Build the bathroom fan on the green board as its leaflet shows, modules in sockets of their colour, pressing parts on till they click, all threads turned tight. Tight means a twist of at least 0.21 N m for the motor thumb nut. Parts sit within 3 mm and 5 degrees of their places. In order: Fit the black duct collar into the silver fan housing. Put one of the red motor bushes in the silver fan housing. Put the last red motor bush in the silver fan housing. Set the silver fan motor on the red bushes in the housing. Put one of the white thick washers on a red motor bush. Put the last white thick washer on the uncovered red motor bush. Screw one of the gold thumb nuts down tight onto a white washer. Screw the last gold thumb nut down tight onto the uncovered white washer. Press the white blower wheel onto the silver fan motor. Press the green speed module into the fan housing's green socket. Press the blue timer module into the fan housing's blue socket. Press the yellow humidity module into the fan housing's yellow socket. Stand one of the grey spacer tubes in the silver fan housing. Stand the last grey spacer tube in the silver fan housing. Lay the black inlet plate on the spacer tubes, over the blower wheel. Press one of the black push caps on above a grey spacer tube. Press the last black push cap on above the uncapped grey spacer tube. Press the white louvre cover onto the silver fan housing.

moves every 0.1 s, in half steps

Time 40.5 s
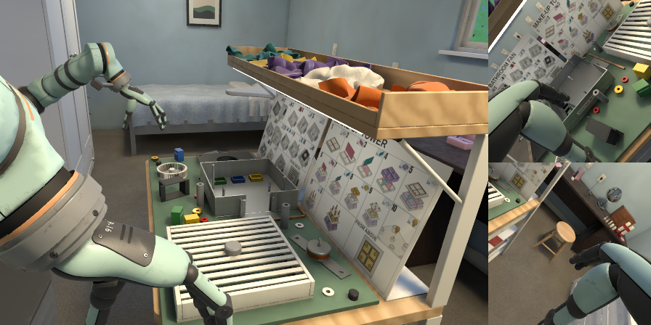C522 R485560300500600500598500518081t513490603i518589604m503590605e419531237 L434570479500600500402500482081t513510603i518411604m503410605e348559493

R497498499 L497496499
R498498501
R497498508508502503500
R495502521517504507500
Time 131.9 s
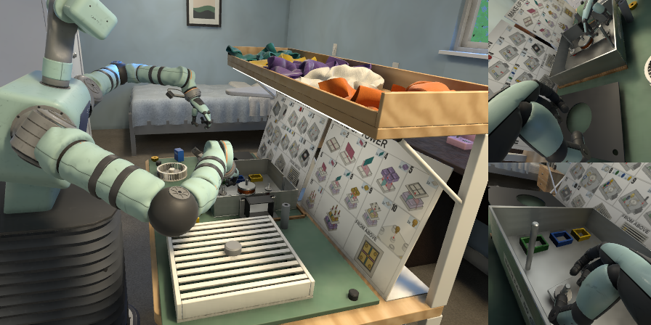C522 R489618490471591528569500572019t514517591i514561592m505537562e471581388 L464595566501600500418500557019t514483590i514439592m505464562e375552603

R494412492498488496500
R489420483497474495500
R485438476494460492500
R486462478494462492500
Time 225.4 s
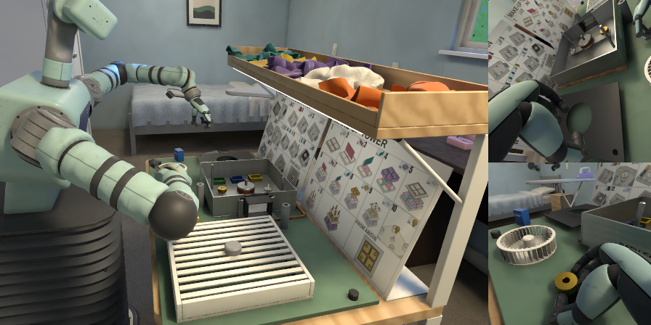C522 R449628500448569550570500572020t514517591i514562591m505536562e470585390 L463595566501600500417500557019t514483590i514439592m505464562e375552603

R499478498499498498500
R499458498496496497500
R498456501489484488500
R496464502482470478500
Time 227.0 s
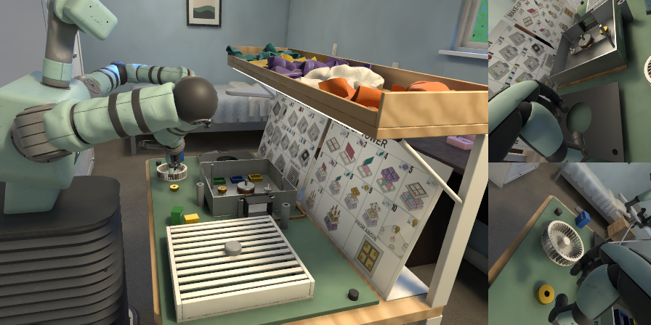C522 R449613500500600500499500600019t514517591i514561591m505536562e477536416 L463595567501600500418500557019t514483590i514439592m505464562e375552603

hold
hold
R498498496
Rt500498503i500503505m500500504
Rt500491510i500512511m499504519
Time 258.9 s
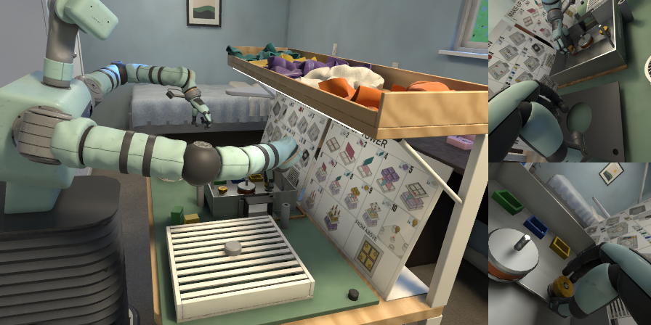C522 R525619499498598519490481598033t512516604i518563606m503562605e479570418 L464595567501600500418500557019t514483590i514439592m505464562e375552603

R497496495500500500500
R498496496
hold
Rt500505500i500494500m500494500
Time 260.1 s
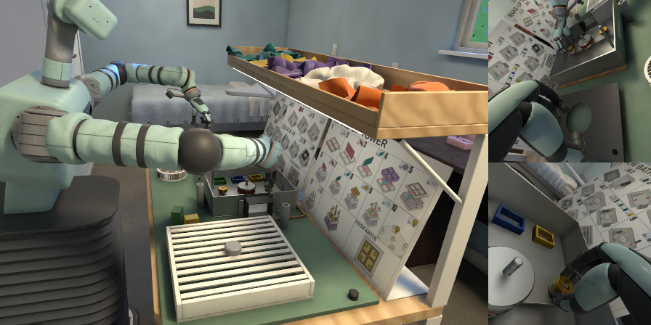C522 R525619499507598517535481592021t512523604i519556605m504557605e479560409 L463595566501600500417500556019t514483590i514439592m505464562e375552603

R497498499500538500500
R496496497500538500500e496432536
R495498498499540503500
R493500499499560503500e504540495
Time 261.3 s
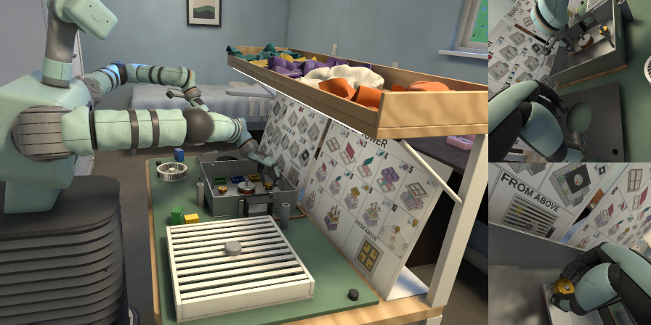C522 R525619500515598490579481442020t512523604i518554605m503556605e472559448 L464595567500600500418500557019t514483590i514439592m505464562e375552603

R494496497497534499500
hold
R495496494
Ri499494498
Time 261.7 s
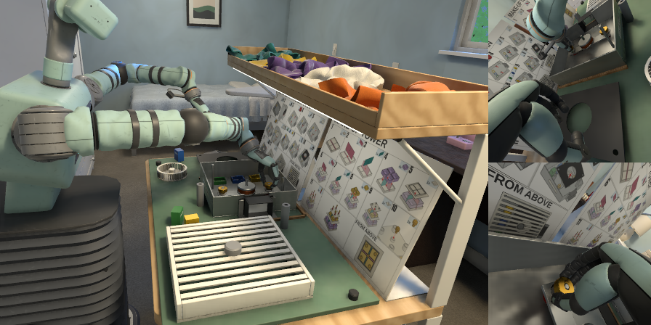C522 R525619500515598488575481436020t513523604i519555605m503557605e469561454 L464595566501600500418500557019t514483590i514439592m505464562e375551603

R495496496500498500500t500506499i499497499m500498499
R495496496500492500500t499500500i500499500m500501500
R496496493500464500500t500499500i500501500
R496496493501426502500t500498500i500501500m500502500e546470411
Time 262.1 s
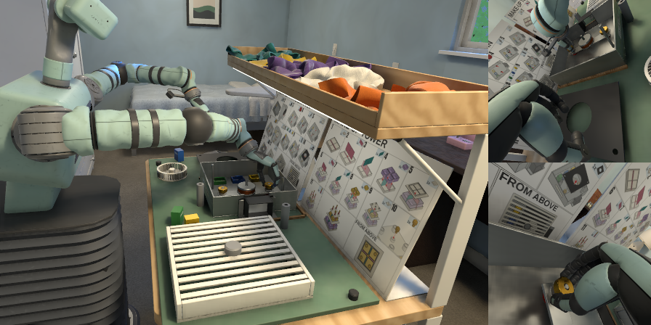C522 R525619500517598491586480453023t513521605i519556606m503558605e472559449 L463595567501600500418500557019t514483590i514439592m505464562e375551603

R495498491501406502500t499498500i500502500m500502500e545470391
R495498491501398502500t499497500i500503500m500504500e535484385
R496498493501396502500t499495500i500506500m500504500e525494388
R497496495501396502500t500496500e515498398
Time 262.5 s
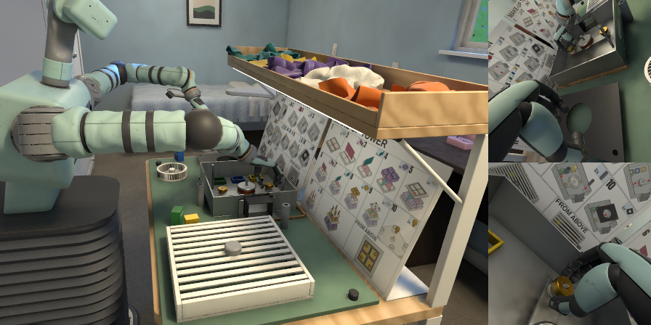C522 R525619499518598504595481525032t512517605i519561606m503562605e479554425 L463595566501600500418500557019t514483590i514439592m505464562e375552603

R497498495501396502500t500498500i499503500
R496498493501396502500e500480444
R499498494503412501500e496456484
R502492495504440500500
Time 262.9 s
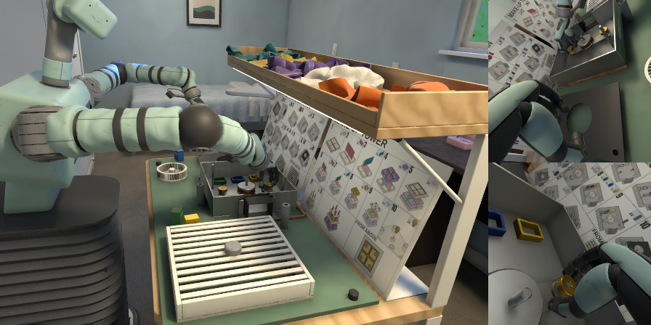C522 R524619499511598514558482580034t512516605i518563606m503563605e479549413 L463595566501600500417500556019t514483590i514439592m505464562e375551603

R504492498504458500500e499492507
R504492500502464499500e503544485
R499494498500464500500
R497498495500456500500
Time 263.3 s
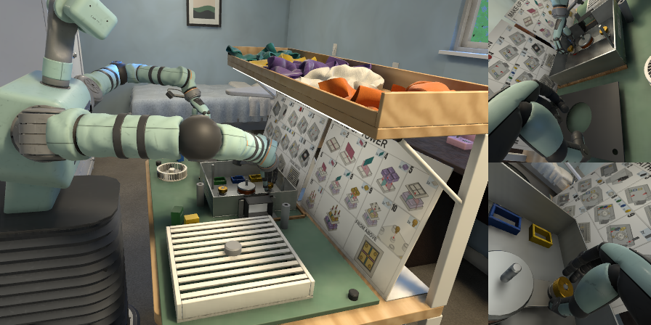C522 R525619499506598517533482593034t512516605i518563606m503563605e480554411 L464595567501600500417500557019t514483590i514439592m505464562e375552603

R502498495500432500500
R501496497501418502500
R496498497504446500500
R495498498502482499500
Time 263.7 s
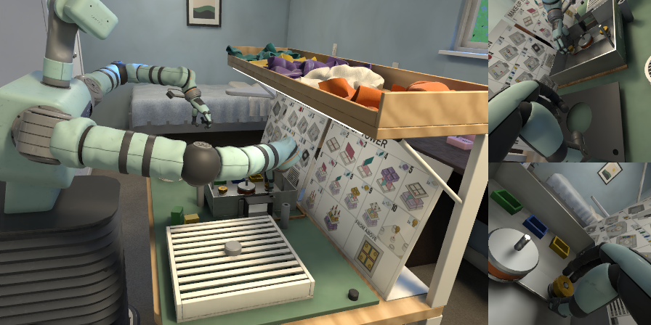C522 R525619499498598519490481598034t512516605i518563606m503563605e479570417 L464595567500600500418500557019t514483590i514439592m505464562e375552603

R496496497500496500500
hold
hold
R497496499500502500500t500505500i500495500m501496500
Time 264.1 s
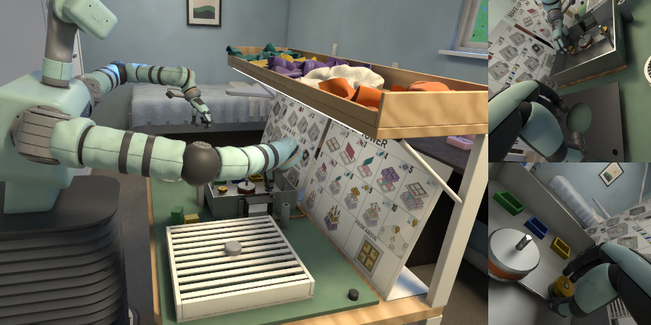C522 R525619499498598519489481598034t512516605i518563606m503563605e478570418 L463595566501600500418500557019t514483590i514439592m505464562e375551603

R497496499500504500500t500510500i500489500m501491500
R496496497500508500500t500503500i500496500m500498500
R495496496500516500500t501507498i500496498m500498499
R498496496499538498500t501511497i500494498m500498499
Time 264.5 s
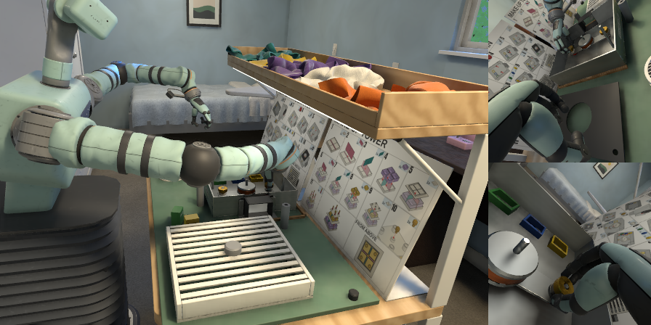C522 R525619499500598519500481598023t513522604i518557605m503558605e479569415 L464595566501600500418500557019t514483590i514439592m505464562e375551603

R497496499499560498500t501514496i500492497
R496496497502558499500t501512497m500497499
R496496497502544499500t501513497i499491498m500496499
R497496499500538500500e501426520
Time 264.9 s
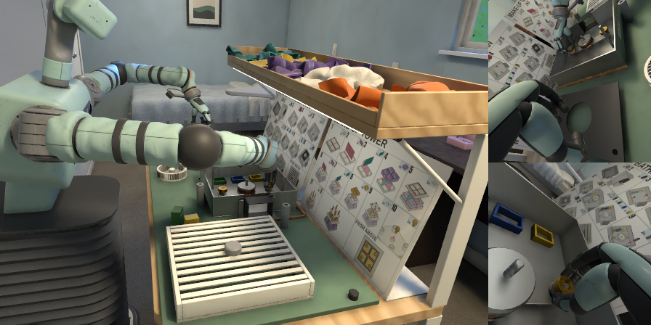C522 R525619499507598517534481592021t513523604i518556605m503557605e479558409 L463595566501600500417500556019t514483590i514439592m505464562e375552603

R497496499501538502500
R495496498501538502500e497450529
R493500499498548501500e501518497
R495498498500574500500
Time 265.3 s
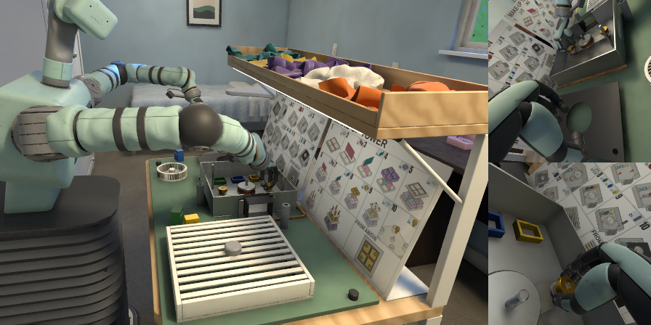C522 R524619499512599513567483573020t512524604i518556605m503558605e479549412 L464595567500600500418500557019t514483590i514439592m505464562e375552603

R499496498502596499500
R500496500501606497500
R501496502501608497500e491516599
R500496500499608498500
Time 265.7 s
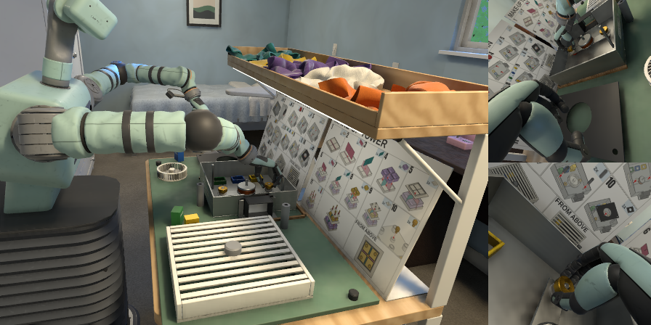C522 R525619500518598502598482504020t513523604i518556605m503557605e479554425 L463595567501600500417500556019t514483590i514439592m505464562e375552603

R500496500497608499500
R502496499497608499500
R499496498497596499500
R495496496497556499500
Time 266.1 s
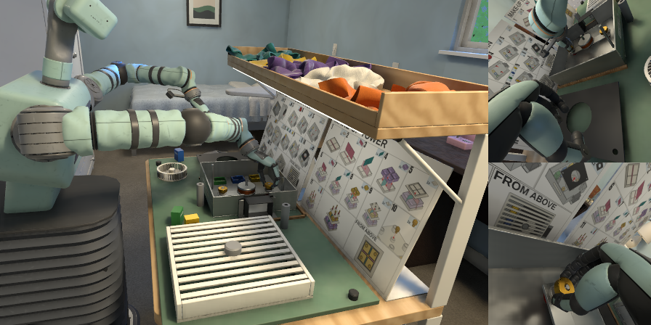C522 R525619500515598489577481438020t512523604i518555605m503557605e471560451 L464595567500600500418500557019t514483590i514439592m505464562e375552603

hold
hold
hold
R495496496500494500500t501509498i500495499m500497499
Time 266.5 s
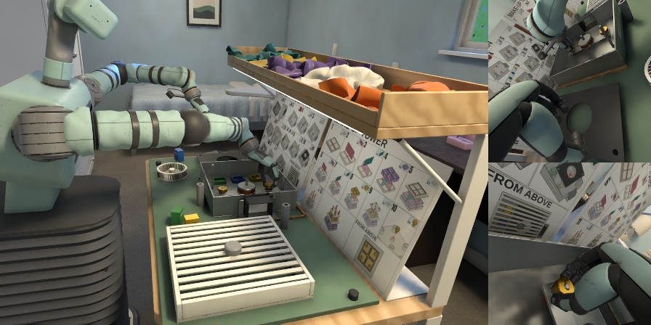C522 R525619500515598488575481437020t513523605i518555605m503557605e469561454 L464595566501600500418500557019t514483590i514439592m505464562e375551603

R495496496498484501500t500503500i500499500m500499500
R495496494498450501500t500499500i500501500m500501500e533476442
R495496494500416500500t499499500m500502500e547464399
R495498491501400502500t499498500i500502500m500502500
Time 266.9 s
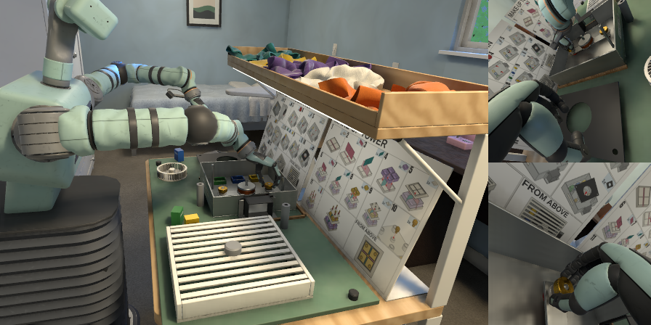C522 R525619500519598495595480476025t514520605i518557606m503558605e475556441 L463595567501600500418500557019t514483590i514439592m505464562e375552603

R495498491501398502500t498498500i500502500m500503500
R496498493501396502500t499495500i500506500m500505500
R497498495501396502500t500496500m500503500e510496402
R497498495501396502500
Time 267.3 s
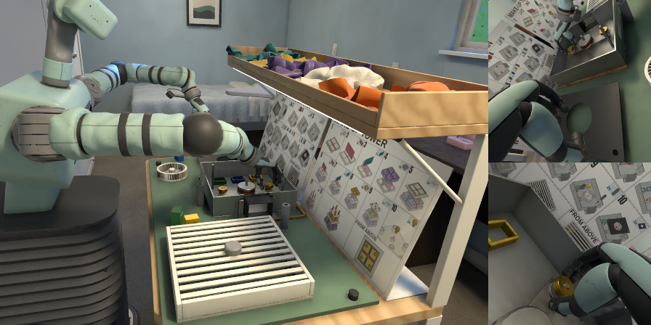C522 R524619499516598508585482550033t513516605i518562606m503562605e480554418 L464595566501600500417500557019t514483590i514439592m505464562e375552603

R496500493500398504500i500501500e499468460
R499498494501422502500e496454497
R504490495504450500500
R504492498504462500500
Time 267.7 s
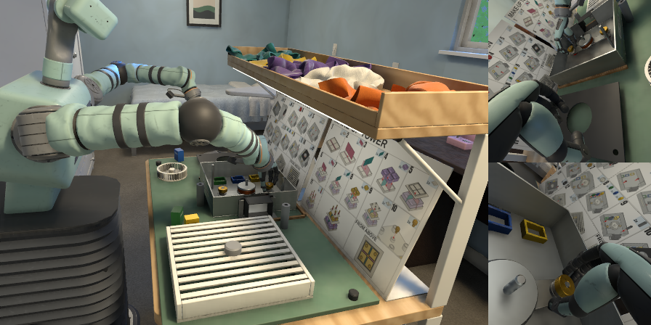C522 R525619499509598515549482585034t513516605i518563606m503562605e479546414 L464595567501600500418500557019t514483590i514439592m505464562e375552603

R500494500504464498500
R498496496502462499500
R502496495500448500500
R503498496498422501500
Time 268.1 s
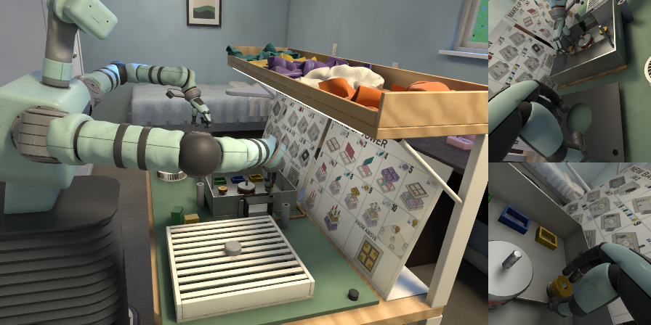C522 R525619499503598517515483597034t513516605i518563606m503562605e479562410 L464595566501600500417500557019t514483590i514439592m505464562e375552603

R498498496501426502500
R495498498504462500500
R495498498502490499500
hold
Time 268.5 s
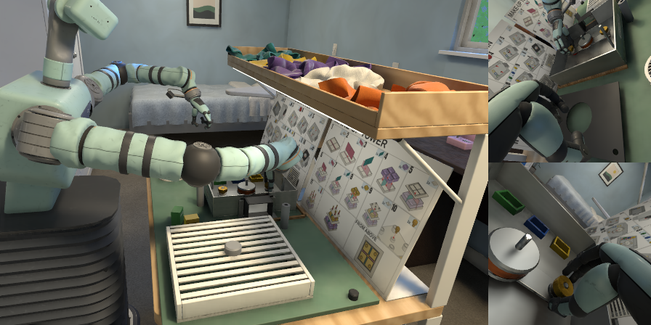C522 R525619499498598519490481598034t513516605i518563606m503562605e478570417 L464595567501600500418500557019t514483590i514439592m505464562e375551603

R496496497
hold
Rt500504500i500496500m500497500
Rt500510500i500490500m500491500
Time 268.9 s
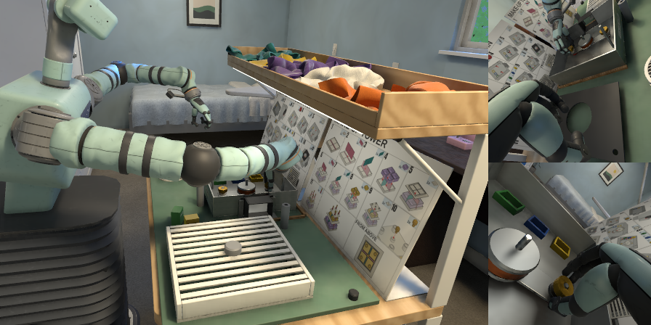C522 R525619499498598519490481598033t513517605i518562606m503562605e478570418 L464595567501600500418500557019t514483590i514439592m505464562e375552603

R497496499500502500500t500503500i500496500m500498500
R496496497500508500500t500508498i499495498m500497499
R496496497500516500500t501512497i499494498m500497499
R498496496500540500500t501514497i499493498m500496499
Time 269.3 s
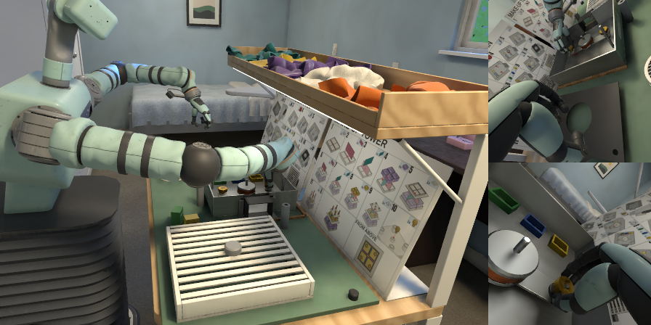C522 R525619499499598519496481598022t513522604i518557605m503557605e479570415 L464595566501600500418500557019t514483590i514439592m505464562e375552603

R497496499500560500500t501512497i500493498
R496496497502556499500t501513497i500492498m500496499
R497496499502544499500t501513496i500491498e503430501
R496496500500540500500m501495498
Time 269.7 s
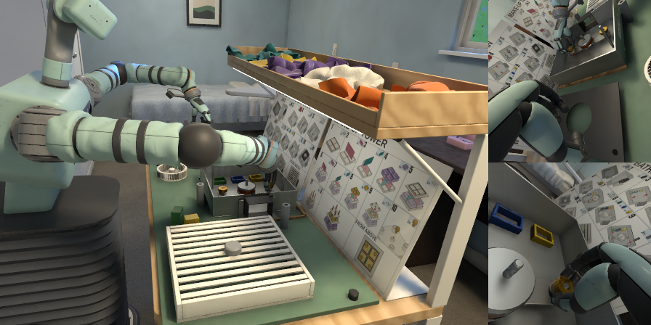C522 R525619499508598517538481591021t513523605i518556605m503556605e479557409 L463595566501600500417500556019t514483590i514439592m505464562e375552603

R497496499500538500500i499492498e497422533
R495498498501538502500
R492500497499548503500e502516499
R495498498498574501500
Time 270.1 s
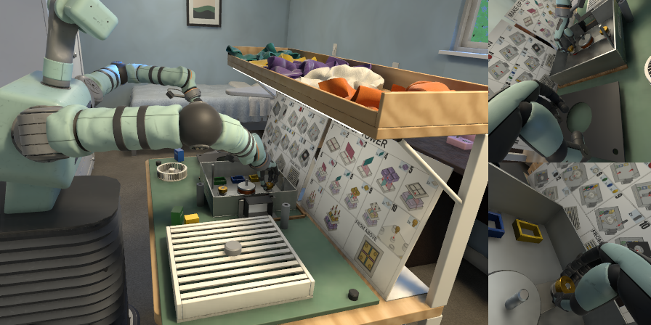C522 R524619499511599513567483572020t512524604i518556605m504558605e479548413 L464595567501600500418500557019t514483590i514439592m505464562e375552603

R499494498501594497500
R498494501503604496500
R499494503501610497500
R501494502499610498500
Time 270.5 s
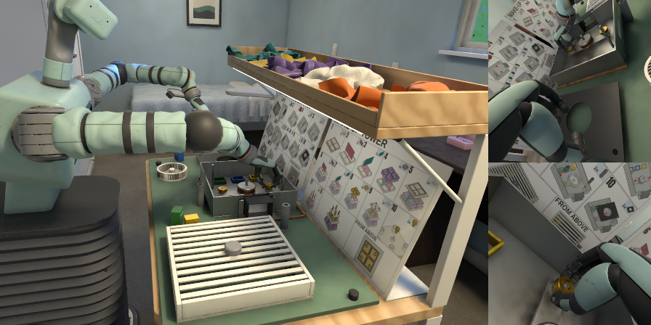C522 R525619499518598502598482504020t513523604i518555605m504557605e479555425 L463595567501600500417500556019t514483590i514439592m505464562e375552603

R500496500497608499500e467518628
R500496500497604499500
R499494498497594499500
R496494497497558499500
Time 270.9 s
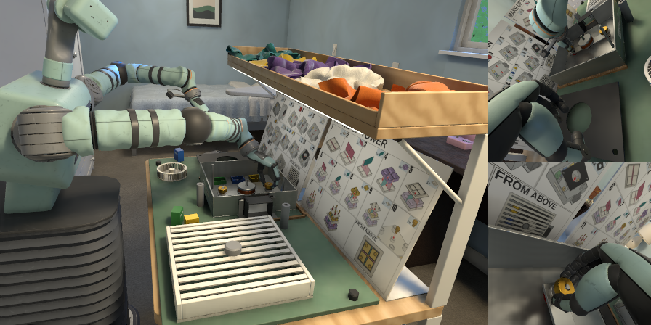C522 R525619500516598490580481443020t512522604i518554605m504556605e471560451 L463595567500600500418500557019t514483590i514439592m505464562e375552603

R494496497498520501500
hold
hold
R495494496500494500500t502510498i500495499m500496499
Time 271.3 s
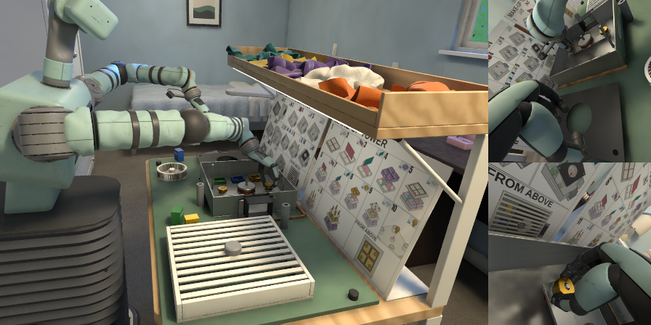C522 R525619500514598488575481437020t513523604i518555605m504557605e469561454 L464595566501600500418500557019t514483590i514439592m505464562e375551603

R495494496500484500500t500503500i500498500m500499500
R495496494500450500500t499499500i499500500m500501500
R495496494500416500500t499498500i500501500m500501500
R495496491500400500500t499498500i500502500m500502500e542476386
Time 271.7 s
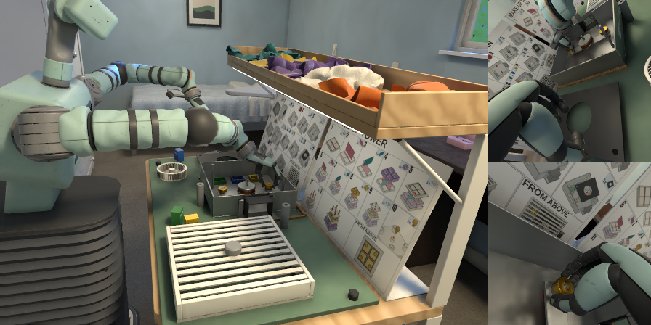C522 R525619500518598493592481467024t513521605i518557606m504558605e475557441 L463595567501600500418500557019t514483590i514439592m505464562e375551603

R495498491501398502500t499498500i500502500m500503500e530484389
R496498493501398502500t499496500i500505500m500504500e520494395
R497498495501396502500t500496500e511498404
R499500494501396502500
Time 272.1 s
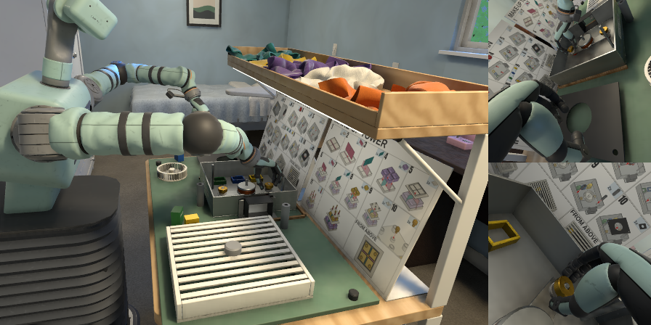C522 R524619499516598508585482550032t512517605i518562606m504562606e480554418 L463595566501600500417500557019t514483590i514439592m505464562e375552603

R498500492501400502500e499472460
R499496494503422501500
R504490495504450500500e497466511
R505494497503462501500
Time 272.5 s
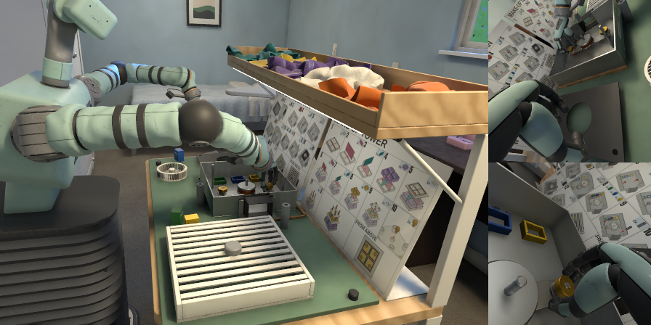C522 R525619499510598516549482585033t512516605i518562606m504562606e479547413 L463595567501600500417500557019t514483590i514439592m505464562e375552603

R502496499502464499500
R498496496502462499500
R500496496500448500500
R503496496498422501500
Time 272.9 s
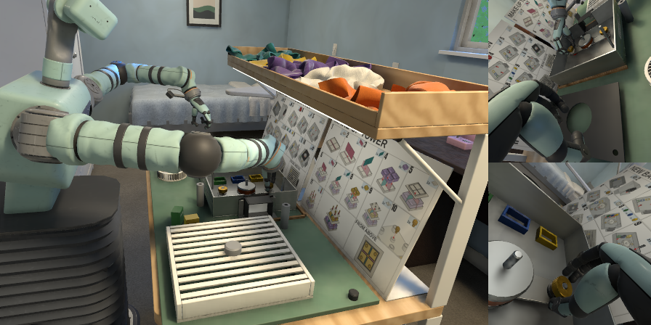C522 R525619499505598517523482596034t512516605i518562606m504562606e479562410 L464595566501600500417500557019t514483590i514439592m505464562e375552603

R498498496501426502500
R495500498504460500500
hold
R496496497500500500500
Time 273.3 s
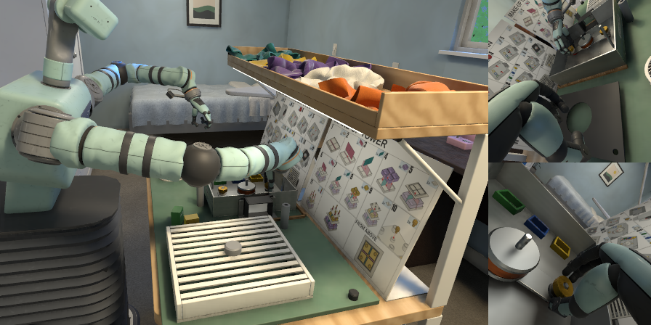C522 R525619499498598519490481598034t512516605i518562606m504562606e478571418 L464595567501600500418500557019t514483590i514439592m505464562e375551603

hold
Rt500507500i500493500m500494500
Rt500512500i500488500m500489500
R496496497500504500500t500506499i500496499m500498499
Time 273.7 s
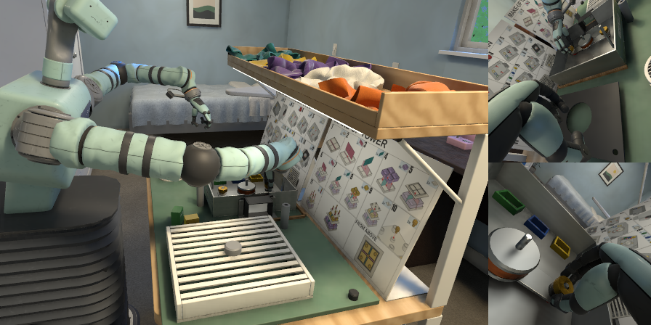C522 R525619499498598519490481598022t512521605i518556606m504556606e478571418 L464595567501600500417500557019t514483590i514439592m505464562e375552603

R496494497500510500500t501509498i499495498m500498499
R498496496500528500500t502513496i499493497m500498498
R496494497499552498500m500496499
R496494497499560498500t501512497m500496499
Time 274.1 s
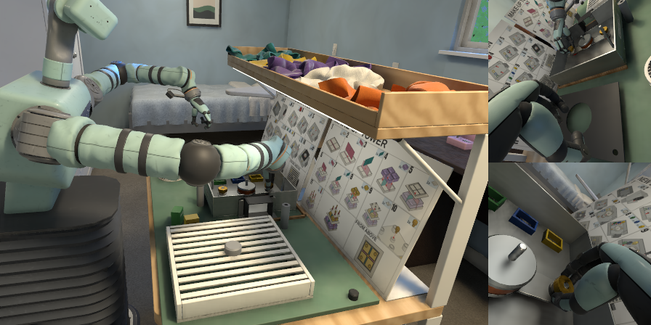C522 R525619499504598518518482597021t513523604i518557605m504557605e479567411 L463595566501600500418500557019t514483590i514439592m505464562e375552603

R495494498502550499500t500513497i499491498m500495499e505438488
R496494500503542501500
R497496499501540502500
R496496497500538500500t502514496
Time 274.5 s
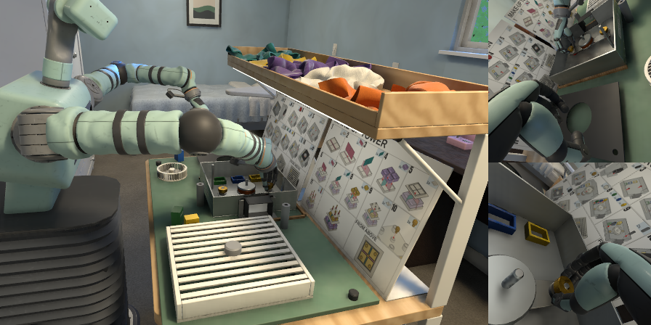C522 R525619499509598516548481586021t512523605i518556605m503556605e479551411 L463595567501600500417500556019t514483590i514439592m505464562e375552603

R494498497500540500500
R493498499498560501500e503540494
R497496499500586500500
R500494500504602498500
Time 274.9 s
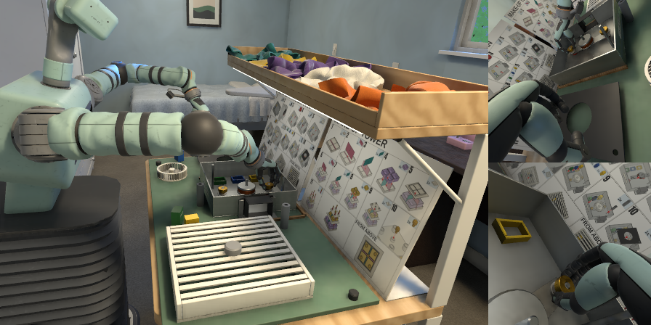C522 R524619499515598510584482551020t513524604i518557606m503557606e480552414 L464595566500600500417500557019t514483590i514439592m505464562e375552603

R498494501501606497500t501511497m500494498
R498494501499608498500e486514608
R500494500499610498500
R500494500497608499500
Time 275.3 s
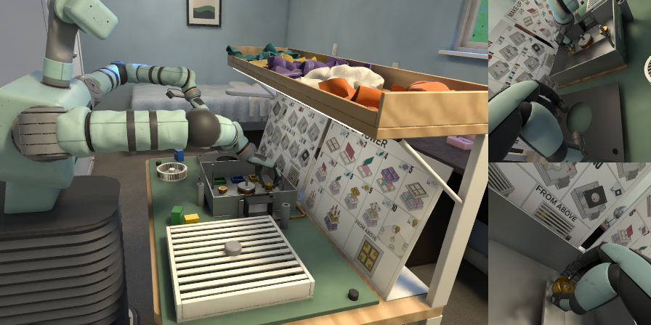C522 R525619500518598496595482474020t513523604i518555605m503556605e477556434 L463595567500600500417500557019t514483590i514439592m505464562e375552603

R500494500497606499500
R496494497497578499500t500514496i500493498m501497498
R493496495497534499500
hold
